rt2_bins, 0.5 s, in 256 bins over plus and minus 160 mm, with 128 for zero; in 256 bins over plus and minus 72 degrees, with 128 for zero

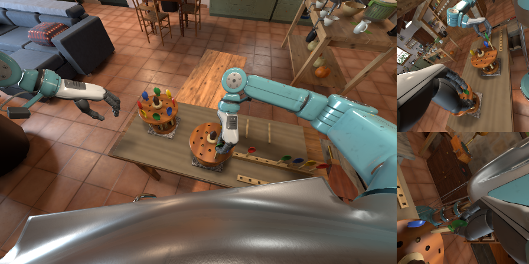R 296 -116 328, -1 25 -97, -100 0 1, 6, tips 15 36 125, 21 57 126, 4 57 126. L 408 249 425, 0 0 -100, -39 92 0, 28, tips 15 -25 125, 22 -68 126, 4 -68 125. Base. Camera 87 -9 781, 52 -7 -85, -13 -99 0

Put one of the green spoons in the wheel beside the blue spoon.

0 130 128 80 129 129 126 255 128 128 128 128 128 128 128 128 128 128 128 128 128 128 128 180 128 128 128 128 128 128 128 128 128 128 128 128
